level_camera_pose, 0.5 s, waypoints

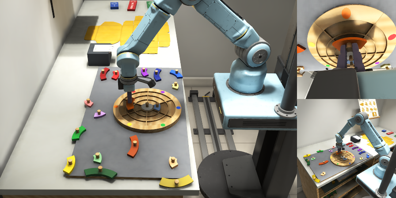R -77 785 1086, 0 100 -1, -7 1 100, 13. Base. Camera 859, 0 58 81, 100 0 0
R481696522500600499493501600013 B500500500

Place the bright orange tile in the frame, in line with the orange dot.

R481700521500600499493501600000
